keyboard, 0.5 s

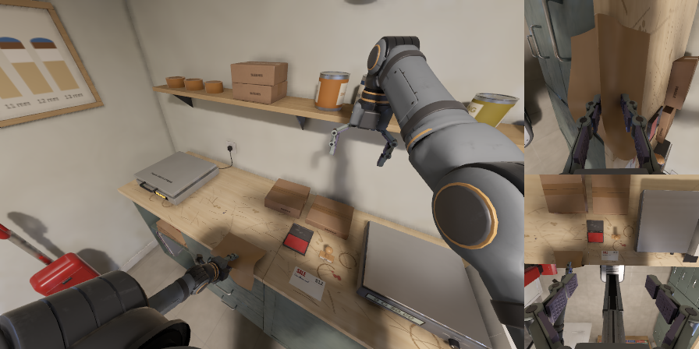R 251 248 406, 0 100 0, 87 0 -50, 106. L -128 762 387, 36 71 61, 35 -71 61, 31. Camera 764, 0 60 80, 100 0 0

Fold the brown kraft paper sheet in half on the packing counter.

L> d2 f4 w3 z24
